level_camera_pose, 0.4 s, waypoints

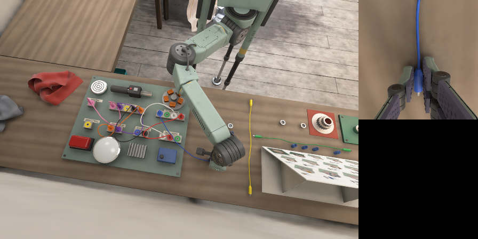R 171 753 92, 3 100 -1, 30 0 95, 11. Base. Camera 772, 4 94 35, 100 -4 0
R543688273503600499530500595011 B500500500

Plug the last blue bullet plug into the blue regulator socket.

R543686273503600499530500595009
